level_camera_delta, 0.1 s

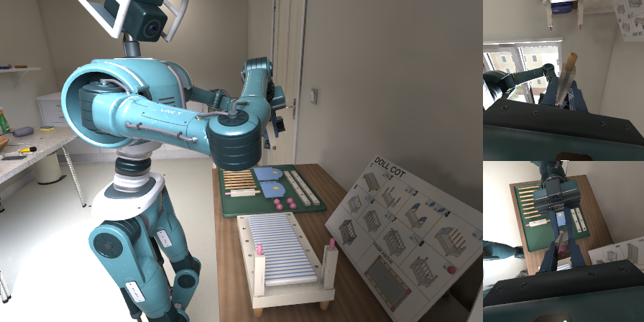R 84 190 843, 21 77 61, 96 -26 1, 21. L 97 238 877, 1 4 -100, 96 -27 0, 21. Base. Camera 1352, 0 35 94, 100 0 0

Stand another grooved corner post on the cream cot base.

R500500499500500500479 L499500500500500500517
